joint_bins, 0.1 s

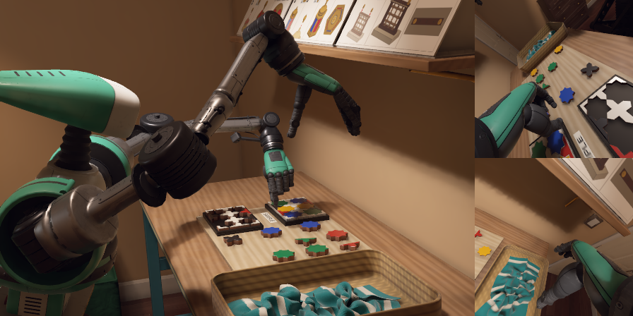R joints 134 24 -76 74 -100 99 -132, 586 -77 387, 0 0 -100, 100 0 0, 96, tips 15 -12 123, 21 106 124, 4 106 125, -13 107 122, -28 104 102. L joints -53 115 58 56 141 -91 -98, 533 461 93, 1 -1 -100, -9 100 -1, 13, tips 15 -27 124, 15 -67 126, 6 -43 74, -10 -40 66, -22 -39 59. Torso joints 153. Base. Camera 379 -1335 636, 3 97 -23, 100 -5 -6

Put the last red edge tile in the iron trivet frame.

128 127 128 127 128 128 128 255 128 128 128 128 128 128 128 128 128 128 128 128 128 128 128 127 129 128 127 129 128 127 35 128 128 128 128 128 128 128 128 128 128 128 128 128 128 128 128 127 125 121
